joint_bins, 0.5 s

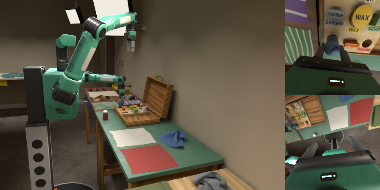R joints 156 9 -125 70 -25 102 -134, 499 -44 606, 0 0 -100, 0 -100 0, 110. L joints 69 72 -70 103 84 -91 30, 538 459 106, 0 0 -100, 0 -100 0, 49. Torso joints 649. Base. Camera 150 -1482 648, 29 93 -24, 96 -29 3

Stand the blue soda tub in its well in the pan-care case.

128 128 128 128 128 128 128 255 124 128 127 127 126 133 128 102 128 128 128 128
